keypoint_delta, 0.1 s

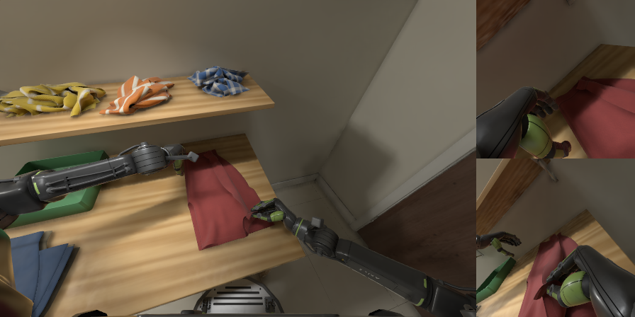R 58 528 254, -98 20 0, 0 0 100, 0, tips 14 35 125, 22 49 125, 4 51 127, -13 47 121, -27 49 109. L -218 463 413, -1 98 17, 9 17 -98, 58, tips 15 -10 124, 21 -83 125, 4 -83 125, -13 -83 122, -27 -86 109. Base. Head 0 46. Camera 605, 0 72 70, 100 0 0

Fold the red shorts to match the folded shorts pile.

R503507502496474498495474498t507538481i497479489m500487492r500500500l500501500 L500500500500501495499499504t500500500m500500500l500500500 B500500500
